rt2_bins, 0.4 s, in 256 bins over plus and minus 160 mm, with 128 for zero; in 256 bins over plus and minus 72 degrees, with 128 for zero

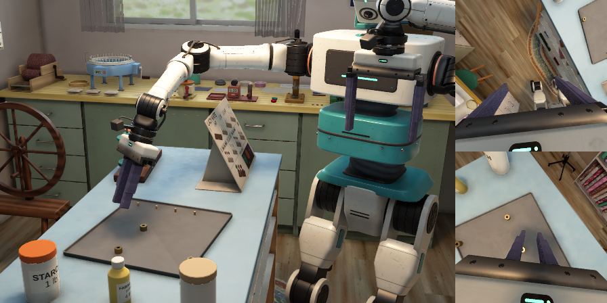R 621 -429 850, 35 -12 -93, -30 -95 0, 32. L 410 161 1100, 0 0 -100, 0 -100 0, 128. Base. Camera 1489 536 1419, -77 -55 -32, -59 81 1

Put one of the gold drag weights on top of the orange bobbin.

0 177 169 108 128 128 137 192 128 128 128 128 128 128 0 128 128 128
